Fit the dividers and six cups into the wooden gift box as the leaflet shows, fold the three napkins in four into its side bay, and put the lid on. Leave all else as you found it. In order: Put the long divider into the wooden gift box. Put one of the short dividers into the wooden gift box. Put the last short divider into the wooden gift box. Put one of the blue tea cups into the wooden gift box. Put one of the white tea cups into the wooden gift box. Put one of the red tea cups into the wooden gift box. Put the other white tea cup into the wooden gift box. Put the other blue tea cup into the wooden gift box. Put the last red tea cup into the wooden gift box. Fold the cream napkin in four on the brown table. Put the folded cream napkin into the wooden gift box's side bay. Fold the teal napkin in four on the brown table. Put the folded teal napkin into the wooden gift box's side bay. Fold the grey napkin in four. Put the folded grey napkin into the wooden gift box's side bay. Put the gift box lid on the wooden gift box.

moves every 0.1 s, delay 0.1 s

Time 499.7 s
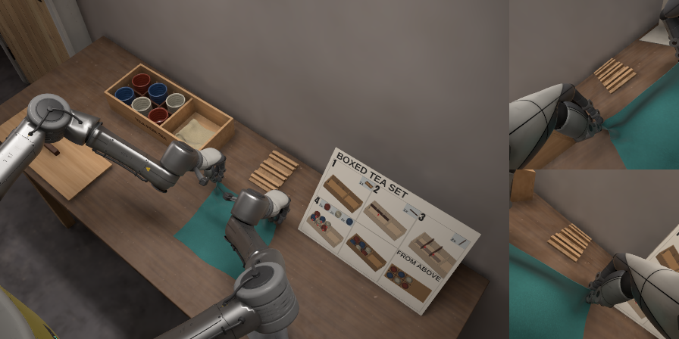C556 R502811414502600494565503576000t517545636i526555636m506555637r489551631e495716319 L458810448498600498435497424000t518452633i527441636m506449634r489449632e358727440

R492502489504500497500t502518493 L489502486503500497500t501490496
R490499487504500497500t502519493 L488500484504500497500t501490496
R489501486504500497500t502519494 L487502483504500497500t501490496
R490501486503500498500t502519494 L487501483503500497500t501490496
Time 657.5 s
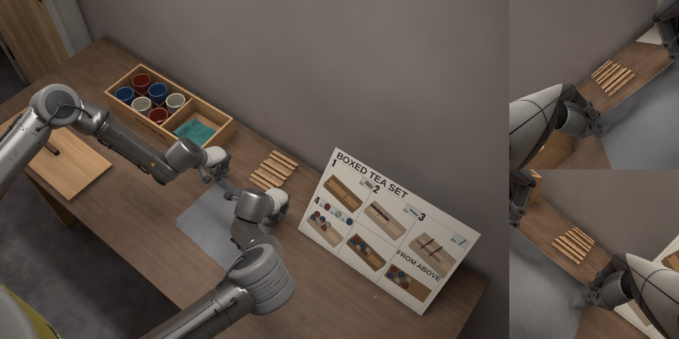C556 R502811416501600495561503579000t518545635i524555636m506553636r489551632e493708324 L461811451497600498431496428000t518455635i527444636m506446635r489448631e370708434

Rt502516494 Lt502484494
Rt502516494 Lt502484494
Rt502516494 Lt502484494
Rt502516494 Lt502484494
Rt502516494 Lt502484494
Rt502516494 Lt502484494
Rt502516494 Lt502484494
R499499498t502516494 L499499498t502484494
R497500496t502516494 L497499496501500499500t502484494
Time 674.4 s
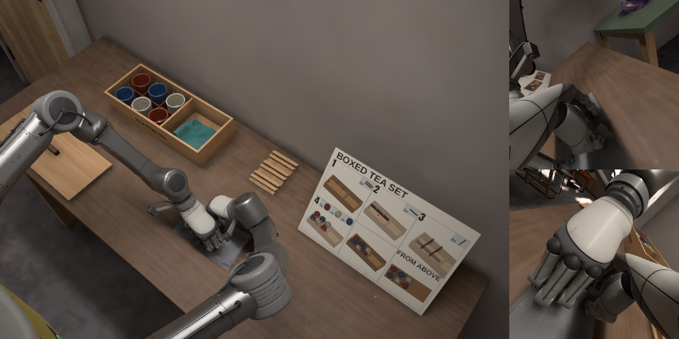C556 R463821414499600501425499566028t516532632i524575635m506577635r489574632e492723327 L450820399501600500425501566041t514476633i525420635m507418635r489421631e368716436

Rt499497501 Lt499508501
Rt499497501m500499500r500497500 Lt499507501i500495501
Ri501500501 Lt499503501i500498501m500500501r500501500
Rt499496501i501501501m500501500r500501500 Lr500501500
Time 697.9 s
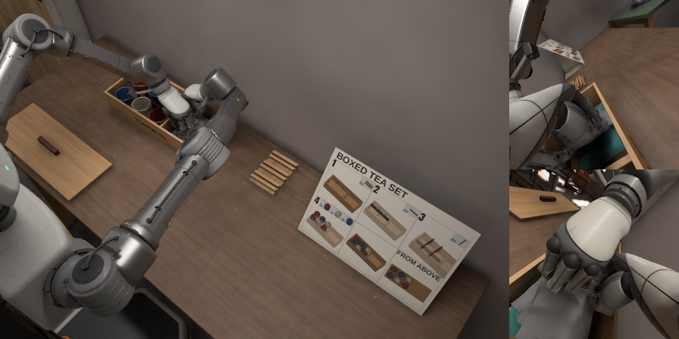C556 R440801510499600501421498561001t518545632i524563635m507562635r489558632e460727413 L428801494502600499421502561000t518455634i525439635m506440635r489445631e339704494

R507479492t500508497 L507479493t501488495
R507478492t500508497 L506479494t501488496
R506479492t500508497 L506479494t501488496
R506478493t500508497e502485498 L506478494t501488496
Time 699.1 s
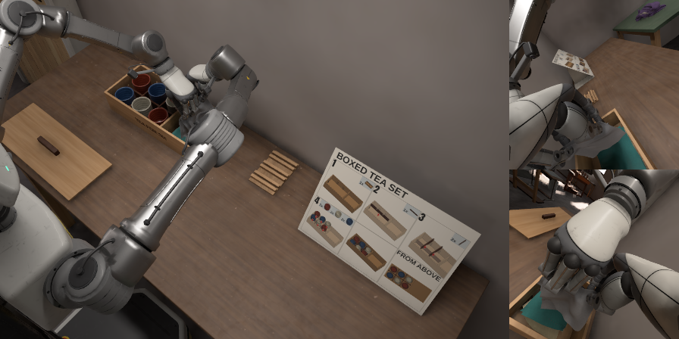C556 R448773503499600501421498561001t518545632i524563635m507562634r489558632e468704406 L435773488502600499421502561000t518455634i525440635m506440635r489445631e341686488

R509485491t500508497 L509485492t501488495
R511488489t500508497 L511489490t501488495
R513491488t500508497 L513492488t501488495
R515495487t500508497 L515494487t501488496
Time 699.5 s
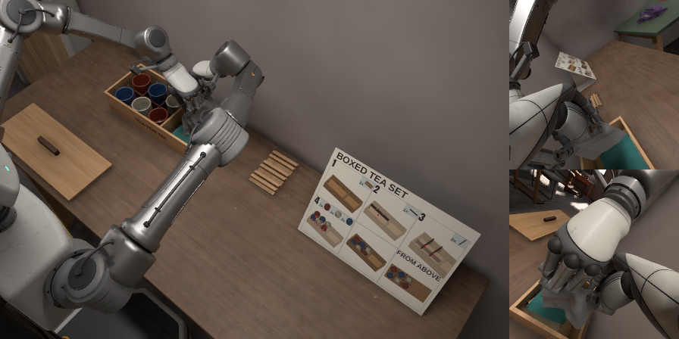C556 R452769500499600501421498561001t518545632i524563635m507562634r489558632e472700402 L440769484501600499421502561000t518455633i525440635m506441635r489445631e344683486

R517497486t500508497 L517497486t501488496
R517499485t500508497 L517499485t501488496
R517499484t500508497 L517499485t501488496
R517499484t500508497 L517499485t501488495
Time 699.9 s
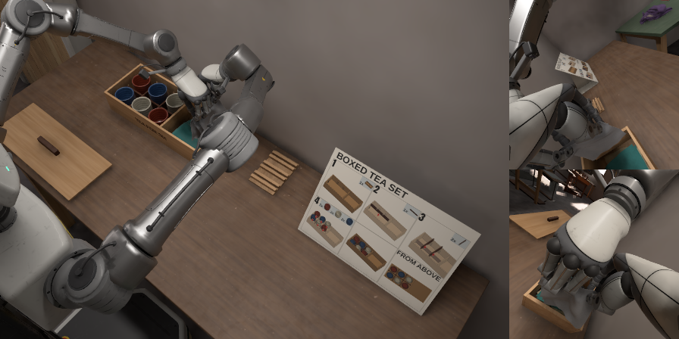C556 R460769493499600501421498561001t518545632i524563635m507562634r489558632e477698396 L448769478501600499421502561000t518455634i525439635m506440635r489445631e351683484

R517499485t500508497 L517499485t501488495
R516500485t500508497 L516499485t501488495
R515499484t500508497 L514499485t501488496
R512499483t500508497 L512500483t501488496
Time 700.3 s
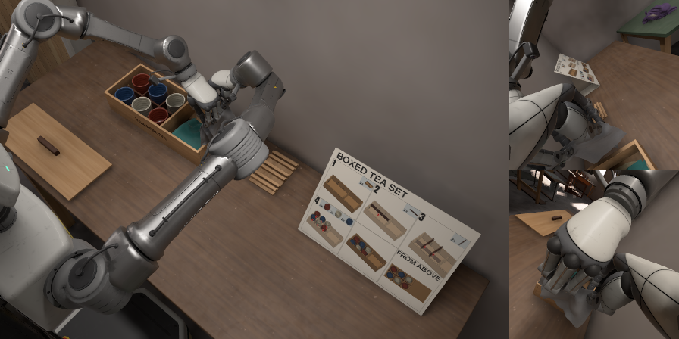C556 R467769488499600501421498561001t518545632i524563635m507562634r489558632e482697391 L454769472501600499421501561000t518455633i525440635m506441635r489445631e357683481

R510500482t500508497 L510500481t501488496
R508500480t500508497 L507500481t501488496
R505501479t500508497 L505501479t501488495
R502501478t500508497 L503502478t501488495
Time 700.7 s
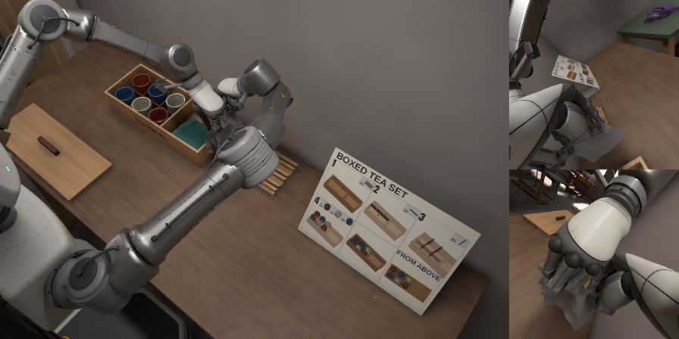C556 R471770479499600501421498561001t518545632i524563635m507562634r489558632e487695383 L459770463501600499421501561000t518455634i525440635m506440635r489445631e361682479

R501502478t500508497 L502502478t501488495
R501502478t500508497 L501502478t501488496
R501502477t500508497 L500502478t501488496
R501501477t500508497e507495486 L500502477t501488496
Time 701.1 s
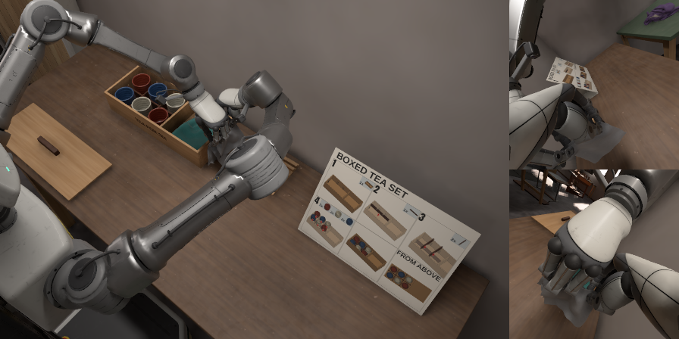C556 R471771470499600502421498561001t518545632i524563635m507562634r489558632e492692375 L459771455501600499421502561000t518455634i525440635m506441635r489445631e364681477

R501502477t500508497 L501502477t501488496
R501502478t500508497 L501502478t501488495
R501502478t500508497 L500502478t501488495
R501501478t500508497 L500502478t501488495
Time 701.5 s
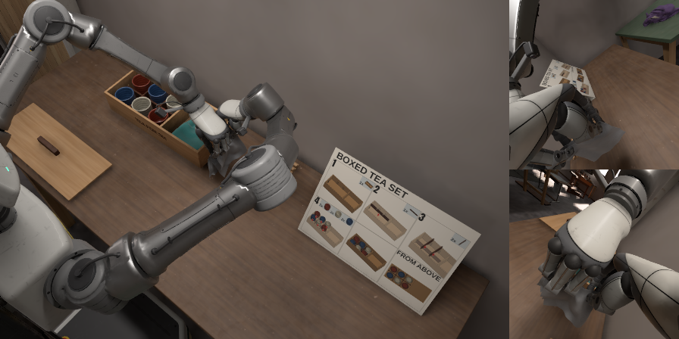C556 R472772459499600502421498561001t518545632i524563635m507562634r489558632e495690367 L460772444501600499421501561000t518455633i525440635m506441635r489445631e367679475

R500501478t500508497 L501502477t501488496
R500502478t500508497 L501502478t501488496
R501502480t500508497 L500502480t501488496
R500501483t500508497 L500501484t501488496
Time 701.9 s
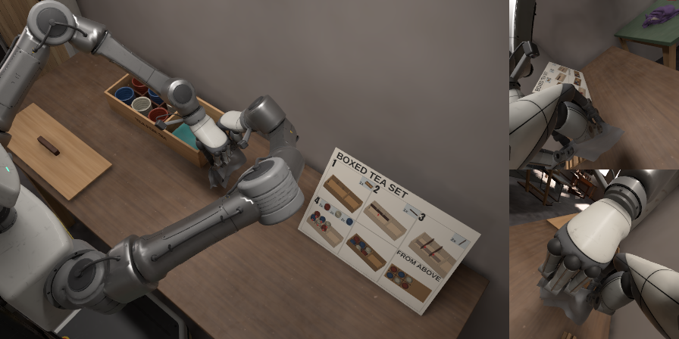C556 R473773451499600502421498561001t518545632i524563635m507562634r489558632e498688359 L461774435501600499421501561000t518455634i525440635m506441635r489445631e370678472

R499501488t500508497 L499501487t501488495
R499500493t500508497 L499500492t501488495
R499500497t500508497 Lt501488495
Rt500508497 Lt501488496
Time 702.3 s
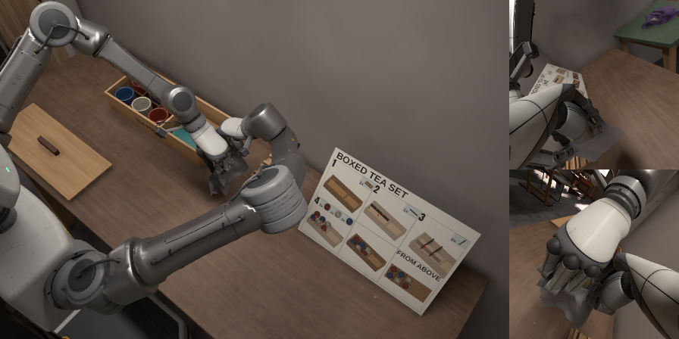C556 R473774448499600501421498561001t518545632i524563635m507562634r489558632e499688356 L461774432501600499421502561000t518455633i525440635m506441635r489445631e372678471

Rt500508497 Lt501488496
Rt500508497 Lt501488496
Rt500508497 Lt501488496
Rt500508497 Lt501488495
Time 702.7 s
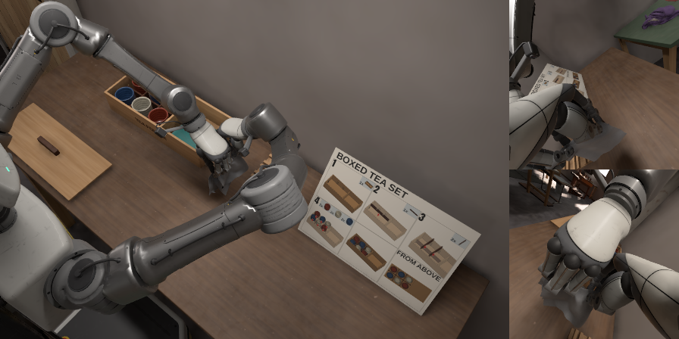C556 R473774448498600501421498561001t518545632i524563635m507562634r489558632e499688356 L461774432501600499421502561000t518455634i525440635m506441635r489445631e372678471

R498498500t500508497 L497499500t501488495
Rt500508497 L497499501t501488495
Rt500508497 Lt501488496
Rt500508497 Lt501488496
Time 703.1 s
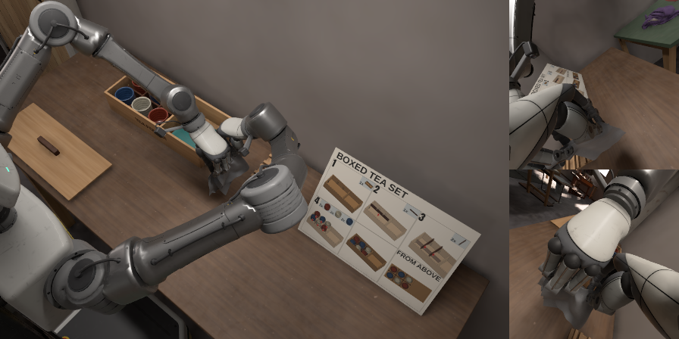C556 R473774448499600501421498561001t518545632i524563635m507562634r489558632e499688356 L461774433501600499421502561000t518455633i525440635m506441635r489445631e371678471

Rt500508497 Lt501488496
Rt500508497 Lt501488496
Rt500508497 Lt501488495
Rt500508497 Lt501488495
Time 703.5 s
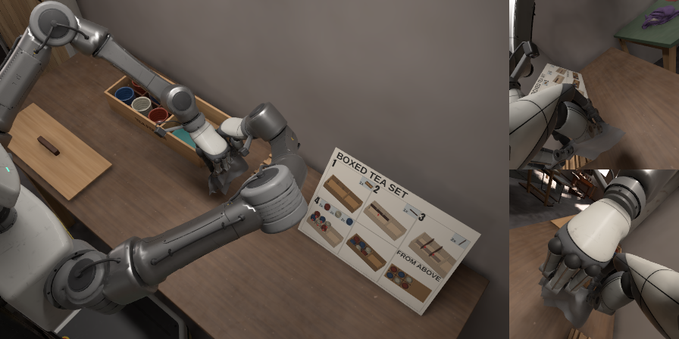C556 R473774448498600501421498561001t518545632i524563635m507562634r489558632e499688356 L461774433501600499421502561000t518455633i525440635m506441635r489445631e371678471

Rt500508497 Lt501488495
Rt500508497 Lt501488496
Rt500508497 Lt501488496
Rt500508497 Lt501488496
Rt500508497 Lt501488496
Rt500508497 Lt501488495
Rt500508497 Lt501488495
Rt500508497 Lt501488495
Rt500508497 Lt501490496
Rt500508497 Lt500496498i499503498m500501499r500496501
Rt500508497 Lt499504500i500498500m501496500r500491501
Rt500508497 Lt499508501i500496500m501495500r500491500
Rt500508497 Lt499508501i500495500m500495500r500494500
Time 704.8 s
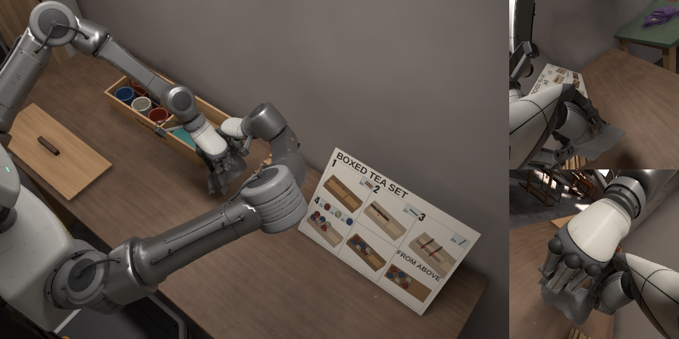C556 R473774448498600501421498561001t518545632i524562635m507562635r489558632e499688356 L461774433501600499421502561003t517457633i524439635m506438635r489439632e371678471

Rt500508497 Lt499505501i500497500
Rt500508497 Lt499503500i500497500m500498500r500497500
Rt500508497 Lt499505500i500495500m500495500r500494500
Rt500508497
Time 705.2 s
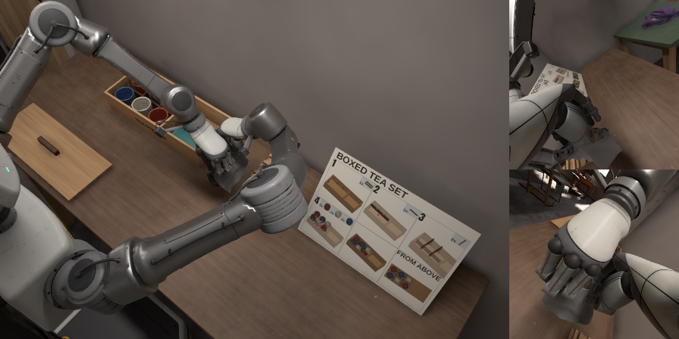C556 R473774448498600501421498561001t518545632i524562635m507562635r489558632e499688356 L461774433501600499421502561014t516465634i525434635m506434635r489434631e371678471

Rt500508497
Rt500508497 Lt500502500i500498500m500498500r500498500
Rt500508497 L499498499t499505500i500495500m500495500r500495500
Rt500508497 L499497499t499503500i500497500m500497500r500497500
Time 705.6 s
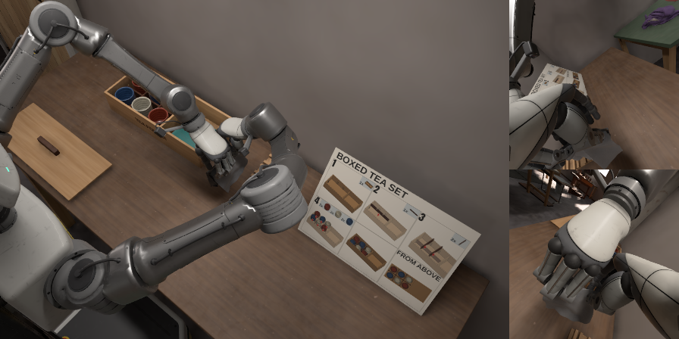C556 R473774448498600501421498561001t518545632i524562635m507562635r489558632e499688356 L461774432501600499421502561025t515470634i524429635m506429635r489428632e371678471

Rt500508497 L498496500t499505500i500495500m500495500r500495500
Rt500508497 L497496499t500502500i500498500m500498500r500498500
Rt500508497 L496496497502500499500t499505500i500495501m500495501r500495500
Rt500508497 L495495495504500497500t499507500i500493501m500493501r500493500
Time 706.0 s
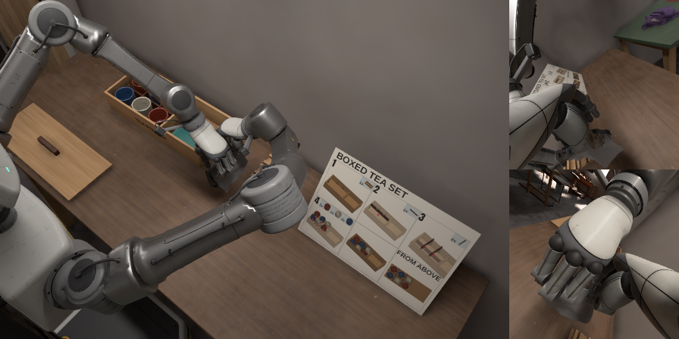C556 R473774448498600501421498561001t518545632i524562635m507562635r489558632e499688356 L461773432502600499421502561033t515474634i525425635m506424635r489424632e371676470

Rt500508497 L493493492505500495500t499508500i500493500m500492500r500493500
Rt500508497 L491492490506500495500
Rt500508497 L491494490508500494500
Rt500508497 L491498489509500493500
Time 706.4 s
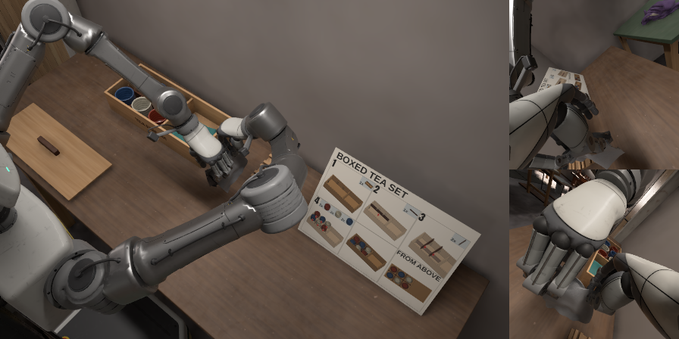C556 R473774448498600501421498561001t518545632i524562635m507562635r489558632e499688356 L458770429508599508421502561048t513482634i525417635m506416635r489416632e369670467

Rt500508497 L490502488510500492500
Rt500508497 L490505489511500492500
Rt500508497 L490507489511500492500
Rt500508497 L490508489511500492500
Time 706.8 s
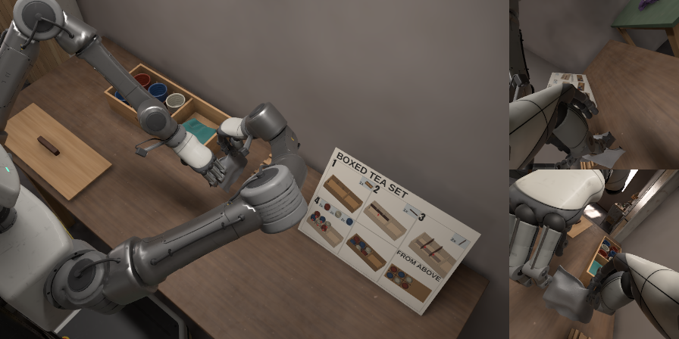C556 R473774448498600501421498561001t518545632i524562635m507562635r489558632e499688356 L455772425520595523421502561049t513482634i525417635m506416635r489416632e371664461

Rt500508497 L490508488511501492500
Rt500508497 L491507489510501492500
Rt500508497 L491507490510500493500
Rt500508497 L492506492509500494500
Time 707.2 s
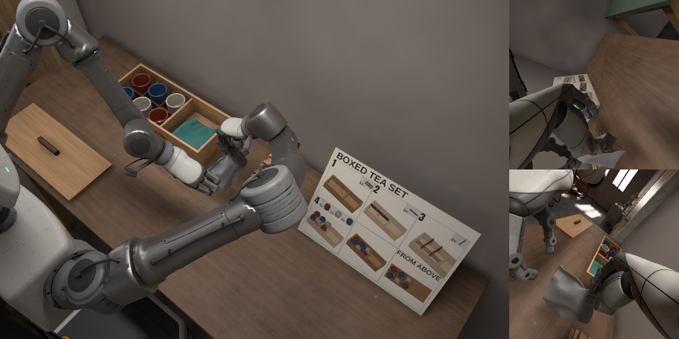C556 R473774448498600501421498561001t518545632i524562635m507562635r489558632e499688356 L452775421532587537422502562049t513482634i525417635m506416635r489416632e377661453

Rt500508497 L493504493507500495500
Rt500508497 L495502496504500497500
Rt500508497
Rt500508497
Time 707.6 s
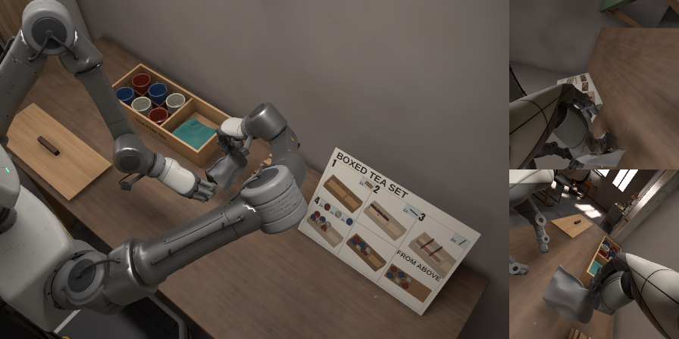C556 R473774448498600501421498561001t518545632i524562635m507562635r489558632e499688356 L451776419537582544422502562049t513482634i525417635m506416635r489416632e381661448

Rt500508497
Rt500508497
Rt500508497
Rt500508497
Rt500508497
Rt500508497
Rt500508497
Rt500508497
Rt500508497
